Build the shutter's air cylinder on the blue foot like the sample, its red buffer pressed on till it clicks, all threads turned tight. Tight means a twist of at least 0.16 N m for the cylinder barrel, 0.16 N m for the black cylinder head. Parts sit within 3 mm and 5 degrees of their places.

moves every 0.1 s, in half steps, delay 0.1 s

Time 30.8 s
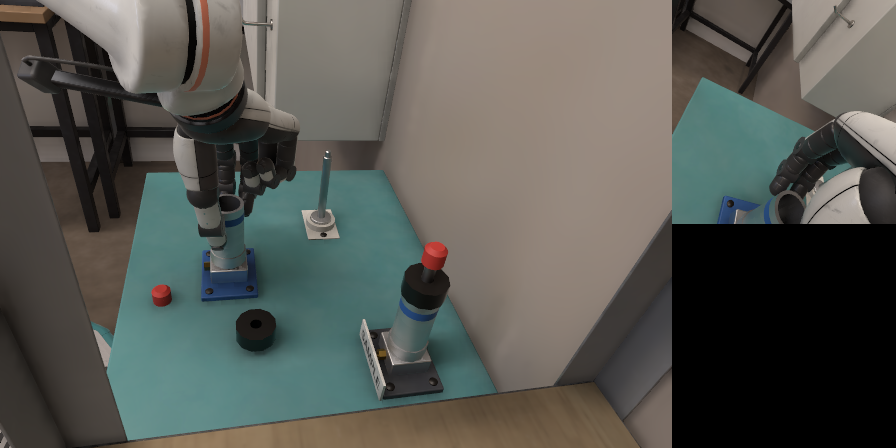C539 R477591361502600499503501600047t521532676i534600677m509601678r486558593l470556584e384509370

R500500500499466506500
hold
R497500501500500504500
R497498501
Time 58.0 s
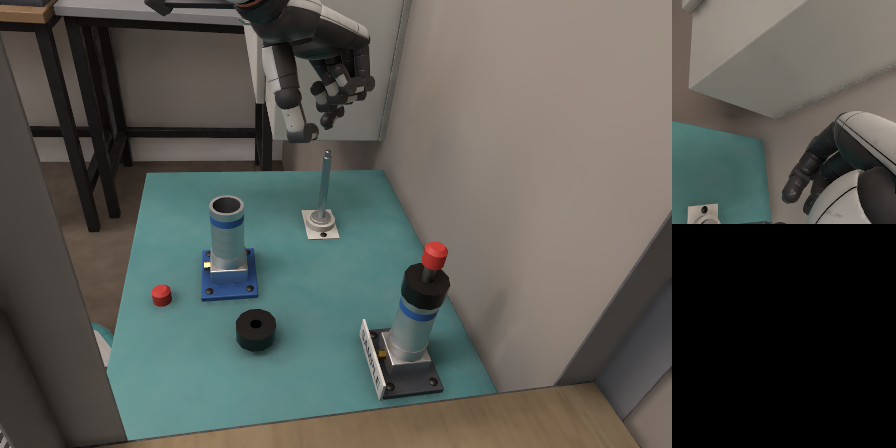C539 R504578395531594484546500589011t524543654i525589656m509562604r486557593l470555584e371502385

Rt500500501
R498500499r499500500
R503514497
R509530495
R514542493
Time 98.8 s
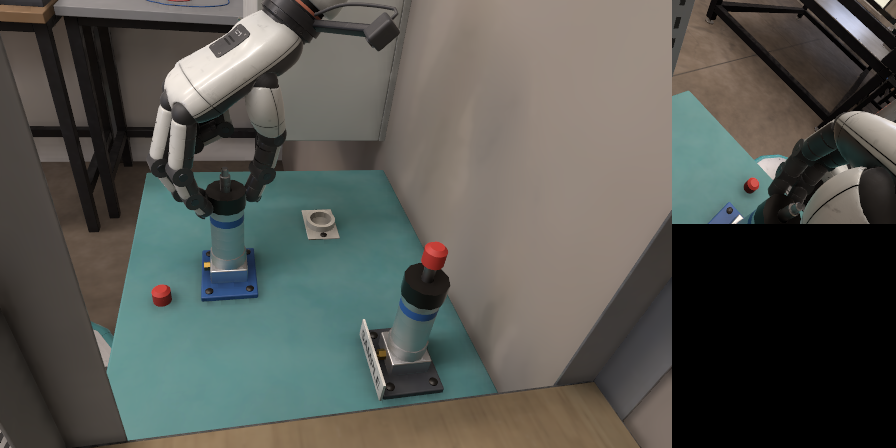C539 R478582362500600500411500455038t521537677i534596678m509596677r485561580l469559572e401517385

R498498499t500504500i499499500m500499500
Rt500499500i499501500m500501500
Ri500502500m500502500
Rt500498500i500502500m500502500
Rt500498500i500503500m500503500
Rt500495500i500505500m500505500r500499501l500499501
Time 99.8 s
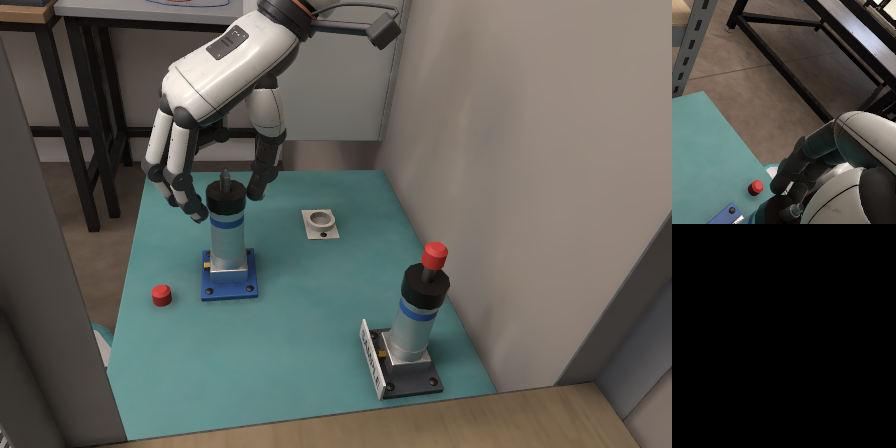C539 R477582362499600500422500437051t521530677i534603678m509603678r486557586l469557578e397514387

R497496501499420497500r500500504l500500504
R497496503499412497500r500500503l501500502
R497496501499408497500r500500503l501500502
R497494501499404497500r500500503l501500502
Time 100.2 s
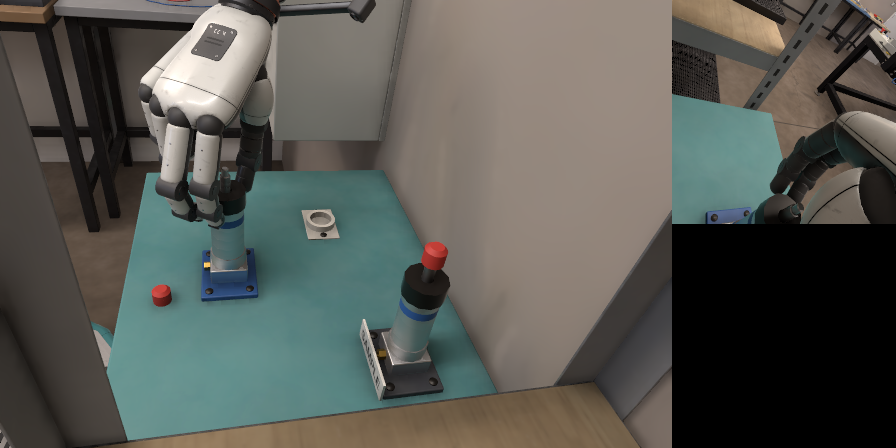C539 R477583362499600500469500405052t521530677i534603678m509603678r486557591l469556582e384507389

R496494500499404497500r500500503l500499502
R496496500500404496500
R496496500500404496500
R496496498500414496500
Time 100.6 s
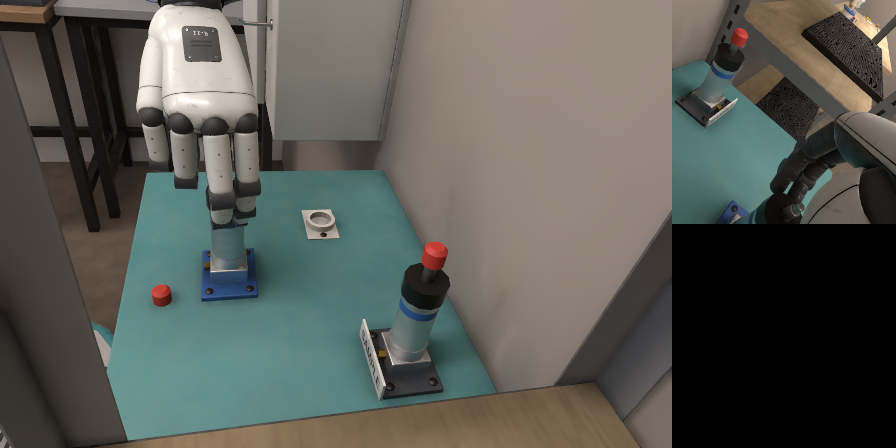C539 R477583362498600500541501409052t521530677i534603678m509603678r486557594l469555584e361500388

R496496498500428496500l501500500
R496496498502434496500
R498496499502442496500
R499496497502448496500
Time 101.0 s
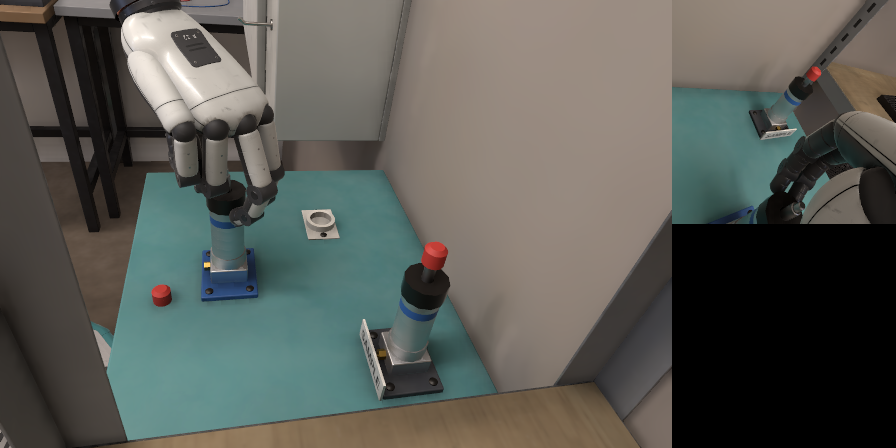C539 R477583362498600500585501448052t521530677i534603678m509603678r486557594l470555584e346498388

R499496497502454496500
R497496497502456496500
R497498497501456498500
R499498497501454498500
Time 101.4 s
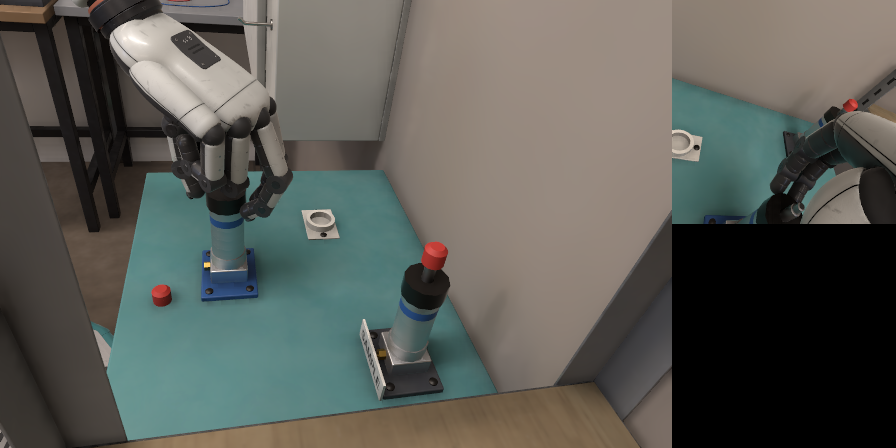C539 R477582362499600499597501477052t521530677i534603678m509603678r486557594l470555584e345498388

R499498497501454498500
R499498497501456498500
R499498497503454499500
R500498500503450499500
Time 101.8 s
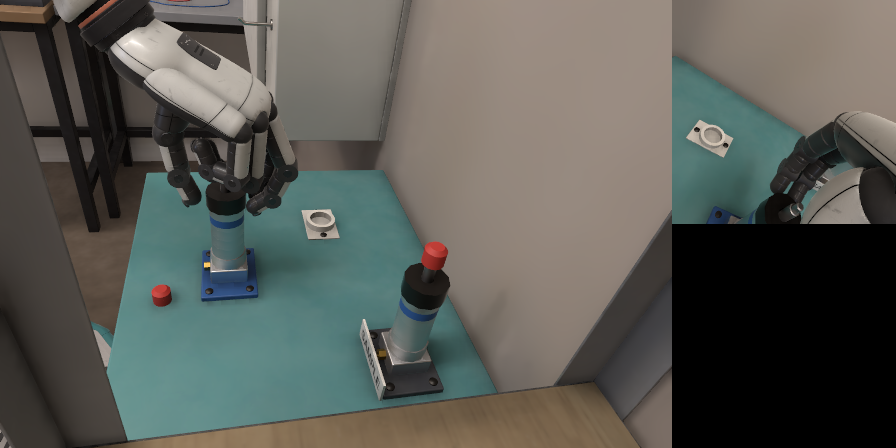C539 R477583362500600499599500516052t521530677i534603678m509603678r486557594l470555584e349498387

R501498498503444499500
R501500498502440501500
R501500498502434501500
R500498500502426501500
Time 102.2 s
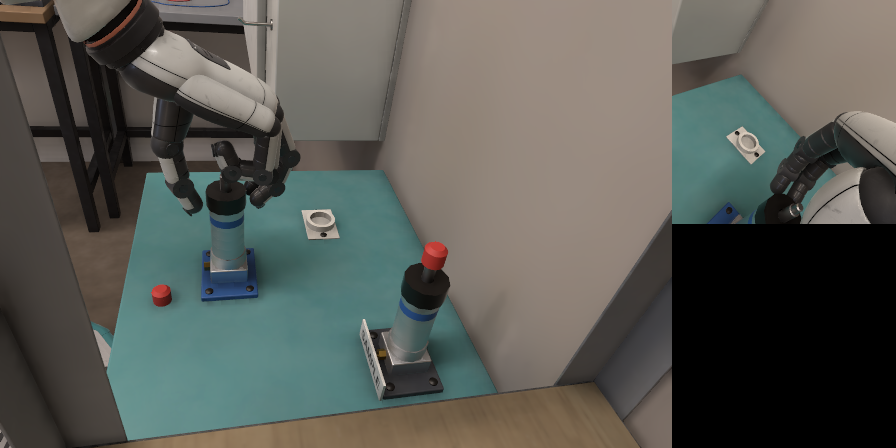C539 R477582362501600499581500558052t521530677i534603678m509603678r486557594l470555584e360500381

R498498499502420501500
R498500499501412503500
R501500498501408503500
R503500499500412504500
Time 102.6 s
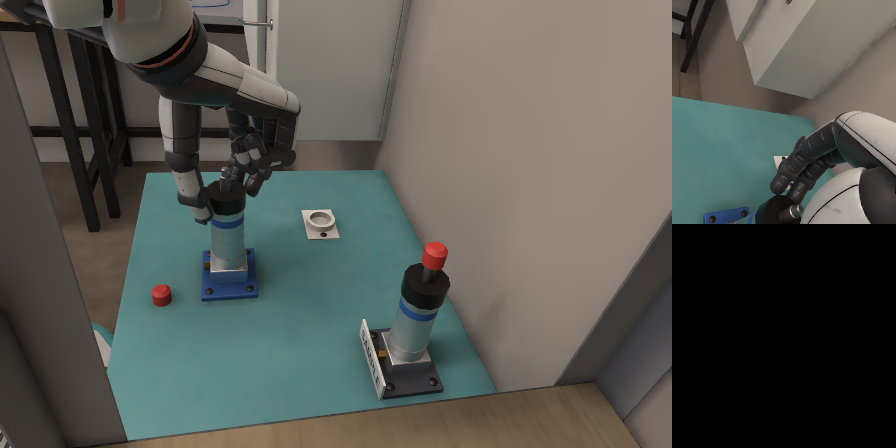C539 R477582362502600499529500596052t521530677i534603678m509603678r486557594l470555584e378505373

R500500500500418504500
R499500502502426505500
R500500500502458505500
hold
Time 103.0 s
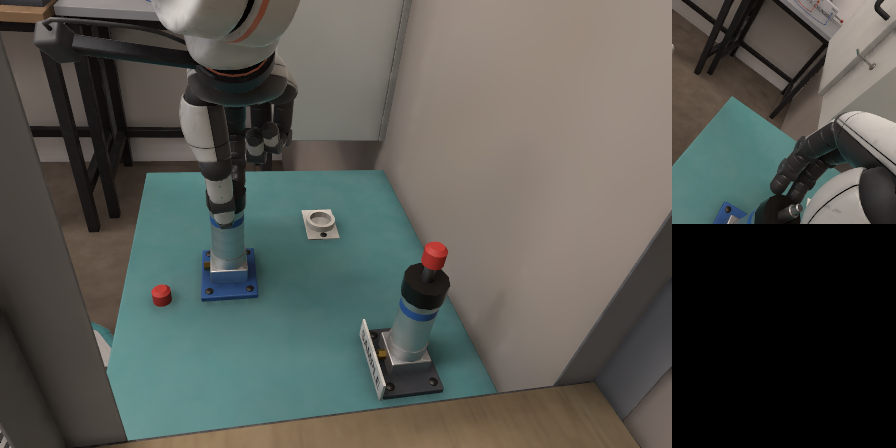C539 R477582362502600500481500598052t521530677i534603678m509603678r486557594l470555584e390512369

R497498501
R499498502499500502500
Rt500504500i500497500m500497500
Rt500506500i500496500m500495500
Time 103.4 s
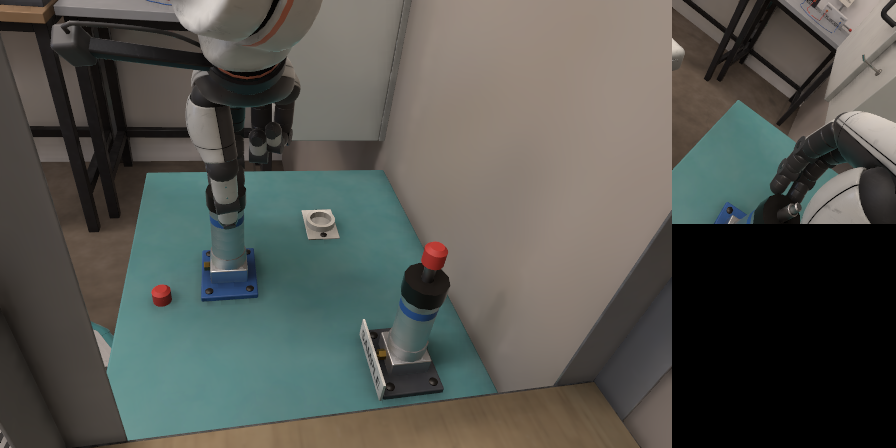C539 R478582362501600500479500598052t521530677i534603678m509603678r486557594l470555584e393514369

R496500500i500496500
Rt500505500i500496500m500495500
Rt500499500i500496500m500496500
Rt501503499i500499500m500499500r500500499
